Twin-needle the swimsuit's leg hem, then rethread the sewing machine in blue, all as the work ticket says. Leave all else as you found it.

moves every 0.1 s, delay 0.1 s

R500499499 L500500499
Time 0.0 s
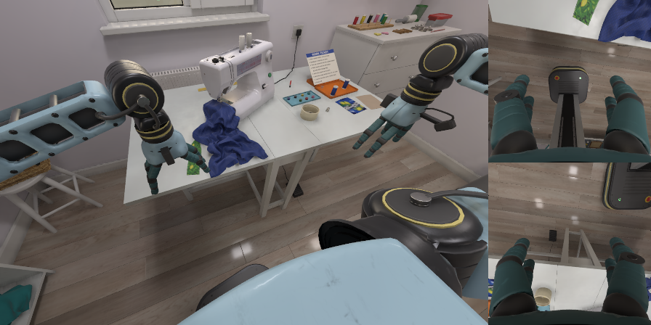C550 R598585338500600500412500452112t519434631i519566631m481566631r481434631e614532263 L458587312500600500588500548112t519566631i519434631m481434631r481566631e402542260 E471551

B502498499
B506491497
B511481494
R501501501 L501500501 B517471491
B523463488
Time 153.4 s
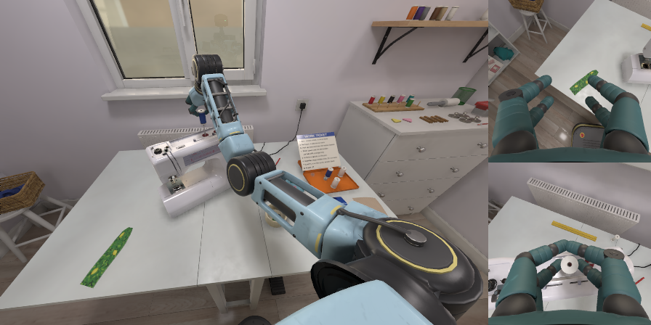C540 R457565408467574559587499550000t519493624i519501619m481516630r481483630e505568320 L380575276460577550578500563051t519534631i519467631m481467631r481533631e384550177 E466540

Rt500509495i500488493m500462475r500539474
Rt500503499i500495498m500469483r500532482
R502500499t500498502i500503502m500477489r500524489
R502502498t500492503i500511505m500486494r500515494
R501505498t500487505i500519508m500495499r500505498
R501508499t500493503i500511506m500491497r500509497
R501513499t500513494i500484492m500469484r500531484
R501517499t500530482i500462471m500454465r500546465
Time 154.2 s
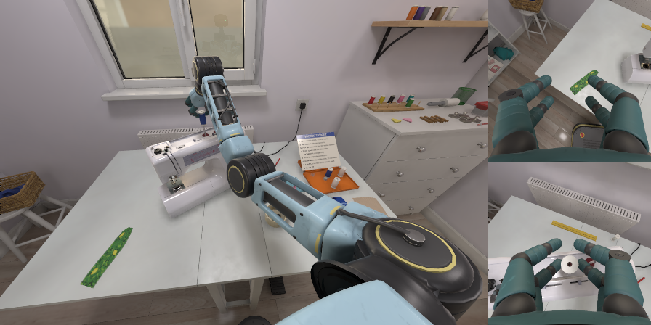C540 R457567408467574559587499550017t519481629i519515627m481518630r481482631e505570320 L380575276460577550578500563051t519534631i519467631m481467631r481533631e384550177 E466540

R501522499t500530479i500461465m500451456r500549456
R502525499t500518487i500475478m500453460r500547460
R502525499t500513492i500483487m500458469r500542469
R502519499t500507496i500490494m500464477r500536477
R501512499t500502500i500497499m500471485r500529485
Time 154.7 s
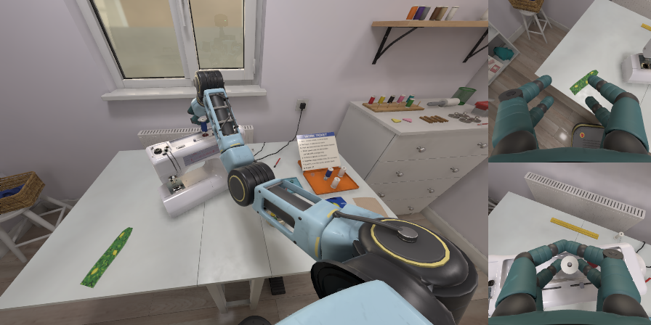C540 R457575408467574559587499550000t519492624i519501620m481516630r481484630e505576318 L380575276460577550578500563051t519534631i519467631m481467631r481533631e384550177 E466540

Rt500496503i500505503m500479491r500521491
Rt500491505i500513506m500489496r500511496
R502500499t500486505i500520508m500498499r500502499
Rt500501500i500501501m500481492r500519492
Rt500520489i500475484m500463477r500537477
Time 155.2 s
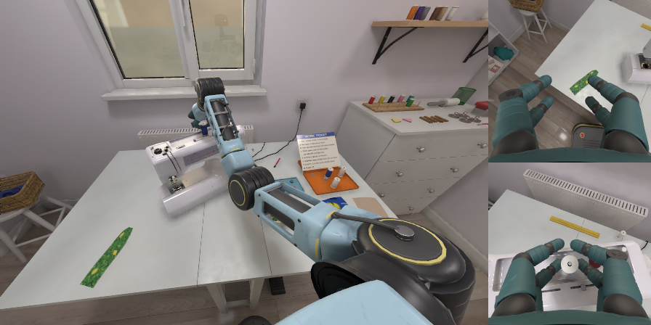C540 R457578408467574559587499550014t519482630i519512626m481518631r481482631e505578317 L380575276460577550578500563051t519534631i519467631m481467631r481533631e384550176 E466540

Rt500533477i500458464m500451457r500549457
Rt500524483i500468472
Rt500515490i500479484m500456466r500544465
Rt500510495i500487492m500462475r500539474
Rt500505498i500494497m500468482r500532482
Rt500499501i500502501m500476488r500524488
Rt500493503i500510505m500485494r500515494
Rt500488505i500517507m500495498r500505498
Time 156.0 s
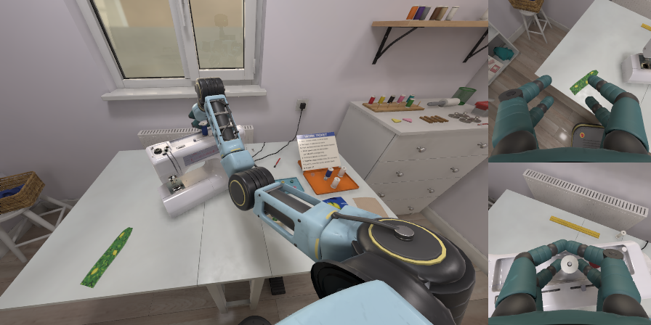C540 R457578408467574559587499550000t519490626i519503621m481517630r481483630e505578317 L380575276460577550578500563051t519534631i519467631m481467631r481533631e384550176 E466540

Ri500515507m500495499r500505499
Rt500510496i500488494m500473487r500527487
Rt500528484i500464475m500456469r500544469
Rt500532478i500459464m500451456r500550456
Rt500521485i500472474m500452458r500549457
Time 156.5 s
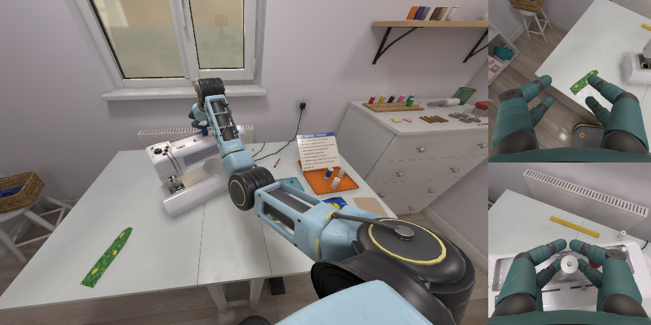C540 R457578408467574559587499550000t519493625i519501621m481516630r481483630e505578317 L380575276460577550578500563051t519534631i519467631m481467631r481533631e384550176 E466540

Rt500513491i500481485m500458469r500542468
Rt500495501i500504502m500481490r500519490
Rt500477507i500528510m500507500r500493500
Rt500475507i500533510m500513501r500488501
Rt500482504i500527507m500514501r500486501
Rt500494501i500513503m500510501r500491501
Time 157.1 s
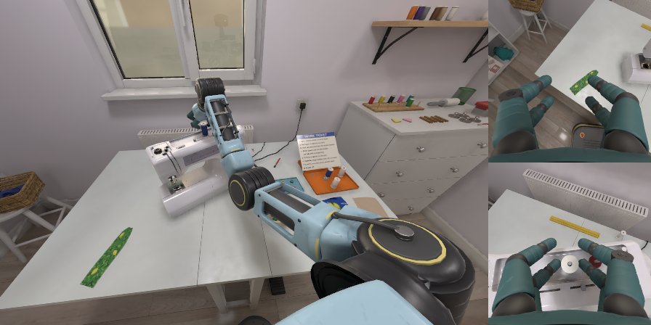C540 R457578408467574559587499550044t519469632i519528630m481526631r481474631e505578317 L380575276460577550578500563051t519534631i519467631m481467631r481533631e384550177 E466540

Ri500504501m500503500r500497500
Rt500501500i500500501
R503495496t500502500
R506489492i500498500
R513478483
R522469476e502505499
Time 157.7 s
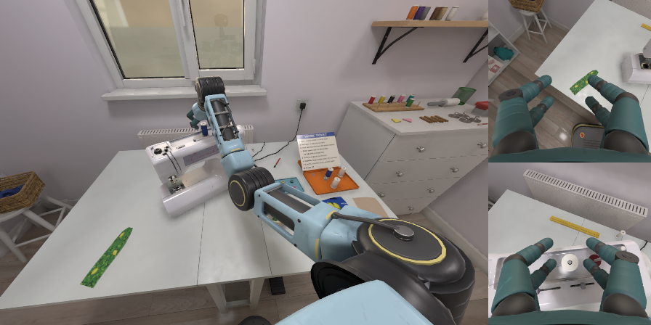C540 R458576406467574559587500550046t519469632i519531631m481530631r481471631e505579317 L380575276460577550578500563051t519534631i519467631m481467631r481533631e384550176 E466540

R539469476501504501500i500499500
R556475482503509501500t500501499
R570486491505514502500i500499500
R578495498506517502500t500501500i500499500
R582502502506519502500
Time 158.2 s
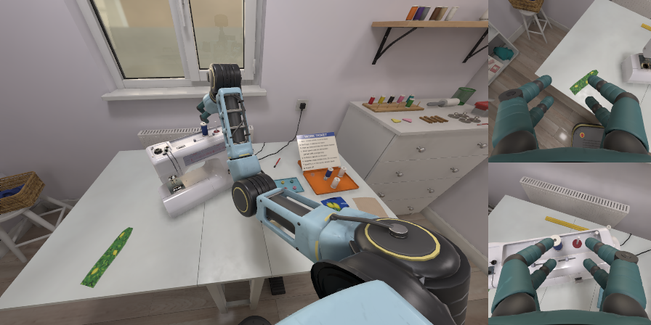C540 R474566399470571564590500543044t519470631i519530631m481530631r481471631e508585317 L380575276460577550578500563051t519534631i519467631m481467631r481533631e384550177 E466540

R583506503506519502500
R582510502505519502500
R581514502504518501500
R579520501503516501500
R576526501501514500500e530525494
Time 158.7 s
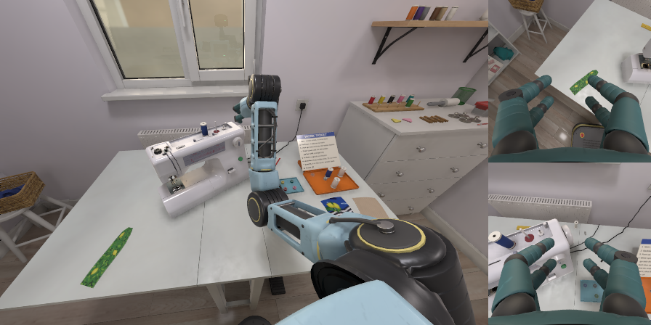C540 R510570400487564576599501516043t519471631i519529631m481530631r481471631e520598315 L380575277460577550578500563051t519534631i519467631m481467631r481533631e384550177 E466540

R573532499500512500500
R571536499498511500500
R568538498497510500500
R566539498497510500500
R565540497496509499500
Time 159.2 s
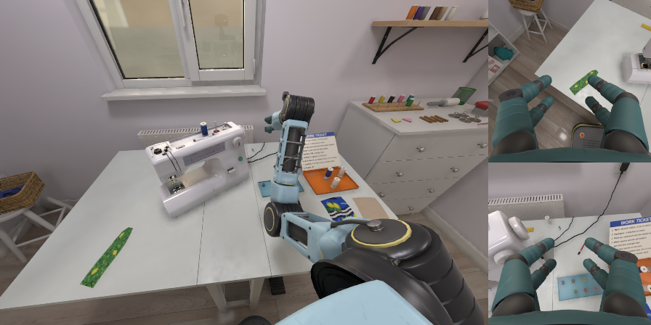C540 R537582400498565576600502502043t519471631i519529631m481530631r481471631e529606311 L380575277460577550578500563051t519534631i519467631m481467631r481533631e384550177 E466540

R565540497496509500500
R565541497496508500500
R566541497497509500500
R565541497497509499500e525510490
R565540497497509500500
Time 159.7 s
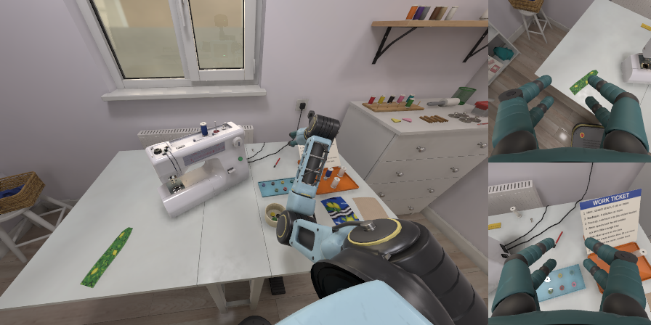C540 R564599399506569573599502490043t519471631i519529631m481530631r481471631e538612307 L380575277460577550578500563051t519534631i519467631m481467631r481533631e384550177 E466540

R565540497496508500500
R565540497496508500500
R564540497496509500500
R563540497497509500500
R557536497497508500500
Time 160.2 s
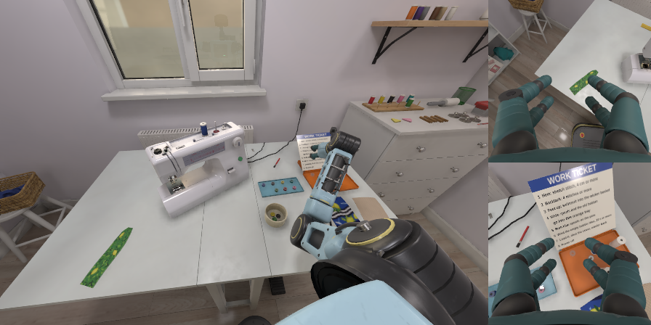C540 R591616398514572568598501478043t519471631i519529631m481530631r481471631e548614305 L380575277460577550578500563051t519534631i519467631m481467631r481533631e384550177 E466540

R549531497498506499500
R532520498499504499500
R517511499
hold
R501500499500501500500
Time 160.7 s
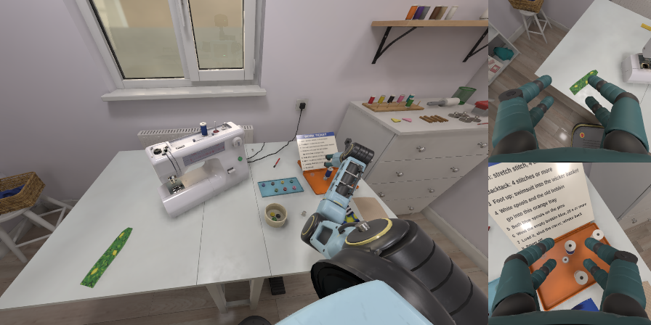C540 R610628397520574564595500470043t519471631i519529631m481530631r481471631e555613305 L380575277460577550578500563051t519534631i519467631m481467631r481533631e383550177 E466540

hold
R499499499
hold
hold
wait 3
R502506504
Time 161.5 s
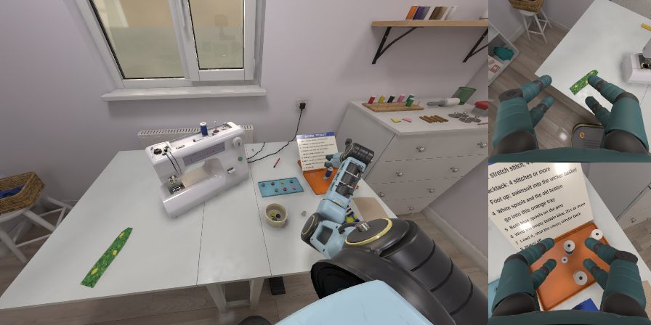C540 R610628397520574564595500470043t519471631i519529631m481530631r481471631e555613305 L380575277460577550578500563051t519534631i519467631m481467631r481533631e384550177 E466540

R503514510
R505523516
R505528520
R505526519
R504522516
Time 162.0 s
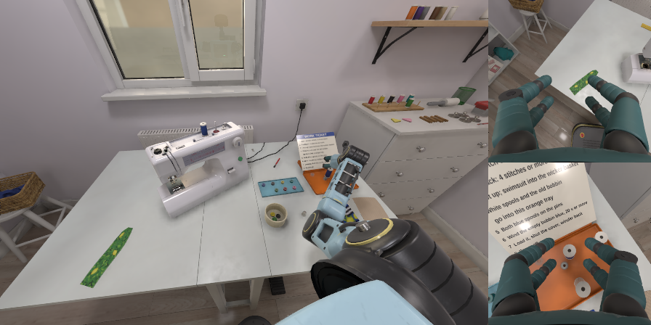C540 R611636403520574564595501470043t519471631i519529631m481530631r481471631e557611307 L380575277460577550578500563051t519534631i519467631m481467631r481533631e384550177 E466540

R504516511
R503511508
R502506504500500500500
hold
hold
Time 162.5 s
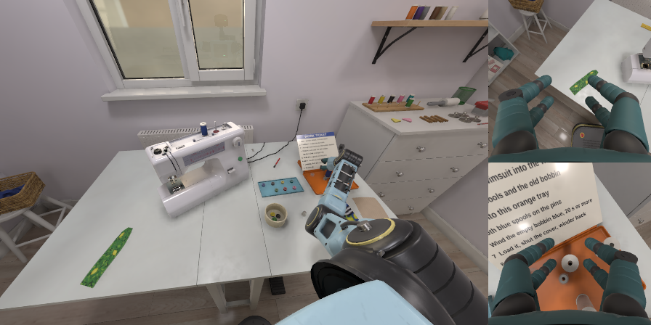C540 R612642407520574564595500470043t519471631i519529631m481530631r481471631e559609309 L380575277460577550578500563051t519534631i519467631m481467631r481533631e383550177 E466540

hold
hold
hold
R499499499
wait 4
Rt500513500i500488500m500488500r500512500
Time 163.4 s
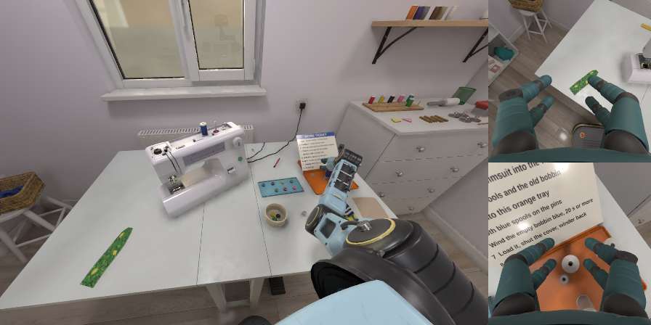C540 R612642407520574564595500470043t519471631i519529631m481530631r481471631e558609309 L380575277460577550578500563051t519534631i519467631m481467631r481533631e384550177 E466540

hold
Rt500506499i500489500m500489500r500511500
Rt500504499i500495500m500495500
Rt500504499i500497499m500496499r500504499
Rt500512496i500486494m500485494r500515494
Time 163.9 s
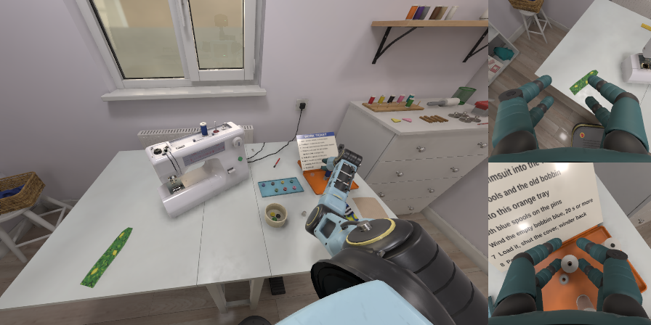C540 R612642407520574564595500470019t519483631i519517631m481519631r481481631e558609309 L380575277460577550578500563051t519534631i519467631m481467631r481533631e384550177 E466540

Rt500518492i500475487m500473486r500527486
Rt500516492i500476487m500471485r500529485
R500495499t500491504i500510505m500498501r500501501
R500487499r500501501
R500471499
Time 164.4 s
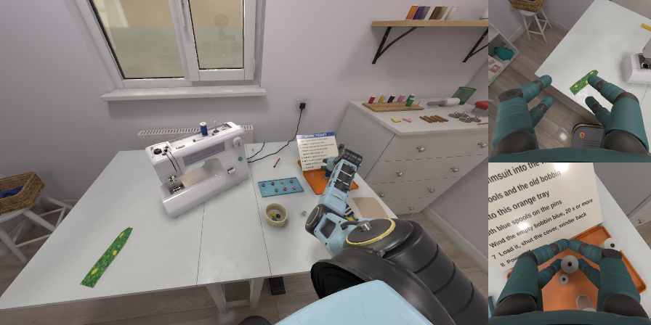C540 R612641407520574564595500470007t519488630i519510629m481519632r481481632e558609309 L380575277460577550578500563051t519534631i519467631m481467631r481533631e383550177 E466540

R500452499m500496500r500504500
R494438498500499500500r500504499
R483432498501498500500m500495499r500505499e498492510
R466436496502496500500m500495498r500505498
R448444495503494500500m500494498r500506498
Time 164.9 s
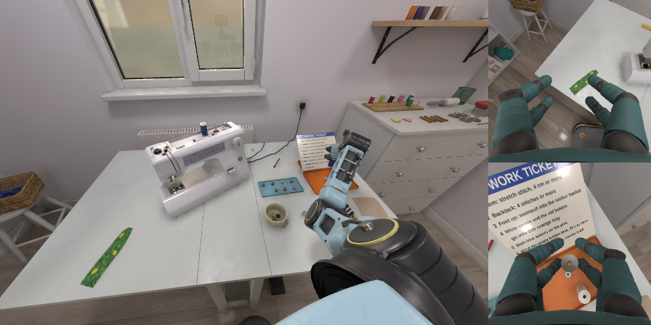C540 R609620407520574564596500471015t519484631i519516631m481518632r481481632e558607312 L380575277460577550578500563051t519534631i519467631m481467631r481533631e383550177 E466540

R435454494503492500500
R428459494503491500500m500494498r500506498
R426461494504490500500m500493498r500507498
R425462493504490500500m500493497r500507497
R425462493504490500500r500508497
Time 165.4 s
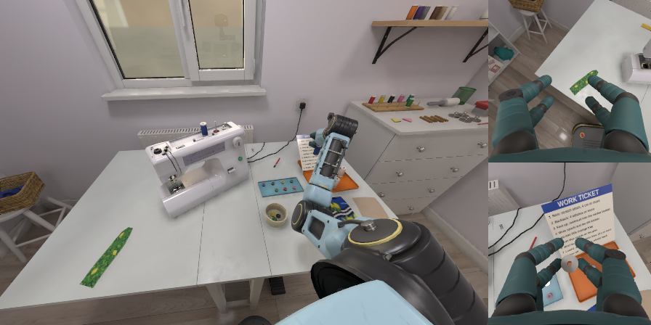C540 R579600405512570570598500483015t519484631i519516631m481518632r481482632e546608312 L380575277460577550578500563051t519534631i519467631m481467631r481533631e384550177 E466540

R425463493504490500500m500492497
R425463494504490500500e475494503
R425462494504490500500m500491497r500508497e476491504
R426462494503490500500r500509497
R426462494503490500500
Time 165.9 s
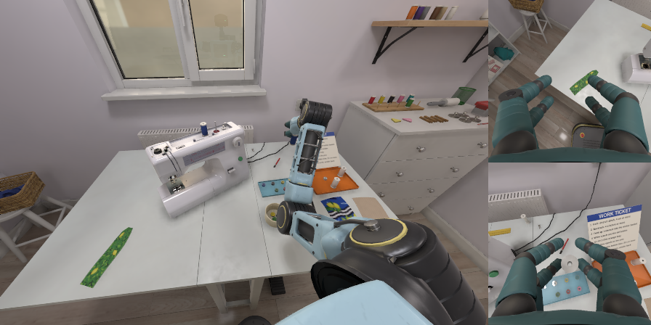C540 R551586403504566575600500495015t519484631i519516631m481518632r481482631e537607313 L380575277460577550578500563051t519534631i519467631m481467631r481533631e384550177 E466540

R426463494503490500500m500490496
R425464496503489500500r500510497
R425466499501487500500m500490496
R425468502499485500500m500489497
R426471506497482499500r500511497
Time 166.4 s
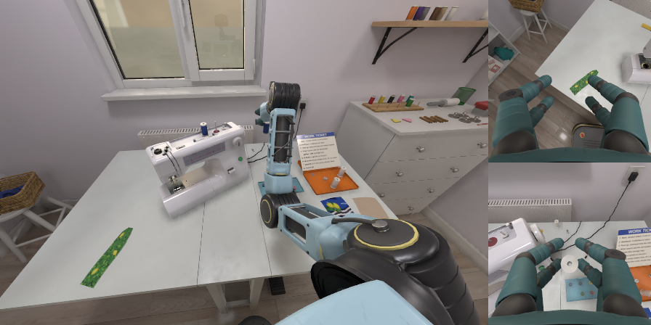C540 R517570402491565576599499512015t519484631i519516631m481518631r481482631e523597317 L380575277460577550578500563051t519534631i519467631m481467631r481533631e384550177 E466540

R427475510495480499500
R429479513494478498500m500488496r500512496
R432482515493477498500
R436486517493479498500
R440491518494483499500m500487496r500512496
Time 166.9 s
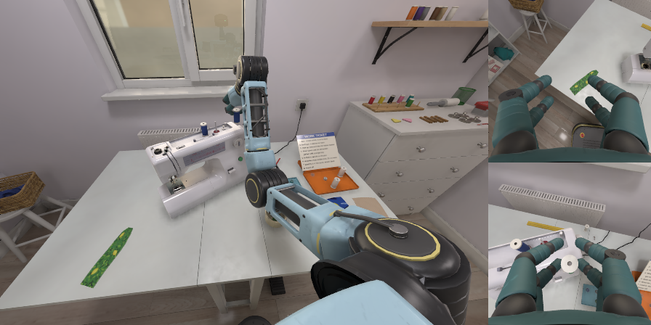C540 R490562407475571566593498538015t519484631i519516631m481518631r481482632e515583322 L380575277460577550578500563051t519534631i519467631m481467631r481533631e384550177 E466540

R447497519496488500500r500513496
R454503520m500487495r500513495
R466508517
R480512511m500486495r500514495
R491511504
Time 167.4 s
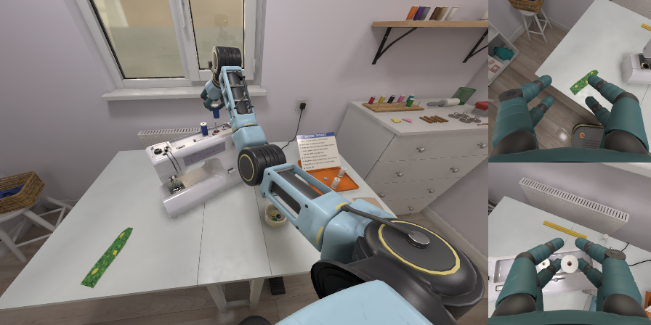C540 R469563415468575558587499549015t519484631i519516631m481517631r481482632e511565325 L380575276460577550578500563051t519534631i519467631m481467631r481533631e384550176 E466540

R498508501
hold
Rm500485495r500515495
Rm500485494r500515494
hold
Rr500516494
